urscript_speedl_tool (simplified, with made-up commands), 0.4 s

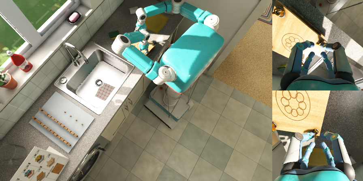R 6 1320 1046, -2 100 0, -26 -1 97, 27, tips 0 -21 123, 19 0 123, 0 20 123, -19 0 123. L 27 1322 856, -1 100 1, 71 2 -70, 27, tips 0 19 123, 21 0 123, 0 -21 123, -22 0 123. Base. Camera 1438, -2 93 35, 100 3 0

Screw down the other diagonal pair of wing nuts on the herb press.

right: speedl(in_tool([-0.001, -0.005, -0.001, 0.00, 0.00, 0.00]), a=5)
right: rq_move(201)
right: set_thumb([0.000, 0.000, 0.000])
right: set_index([0.000, 0.000, 0.000])
right: set_middle([0.000, 0.000, 0.000])
right: set_ring([0.000, 0.000, 0.000])
left: speedl(in_tool([-0.006, 0.003, 0.000, 0.00, 0.00, 0.08]), a=5)
left: rq_move(203)
left: set_thumb([0.000, 0.000, 0.000])
left: set_index([-0.005, 0.000, 0.000])
left: set_middle([0.000, 0.003, -0.001])
left: set_ring([0.005, 0.000, 0.000])
set_base([0.000, 0.000, 0.000])
